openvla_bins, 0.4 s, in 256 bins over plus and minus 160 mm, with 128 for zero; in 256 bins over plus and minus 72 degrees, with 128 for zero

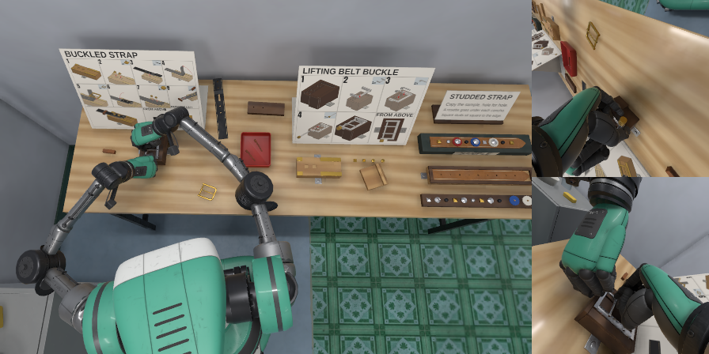R -419 -97 1159, -26 32 91, -95 10 -30, 0, tips 21 44 81, 17 49 125, 6 43 74, -10 40 66, -22 38 60. L -423 -50 1156, -33 -38 86, -91 -13 -40, 14, tips 15 -26 124, 15 -65 125, 6 -44 73, -10 -40 65, -22 -39 59. Base. Camera 1149, 1 -28 -96

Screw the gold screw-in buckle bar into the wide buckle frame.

128 128 128 128 128 128 0 128 128 128 128 129 129 128 128 128 128 128 128 128 128 128 125 129 127 127 185 111 46 128 128 128 128 126 128 128 129 129 128 128 128 128 128 128 128 128 128
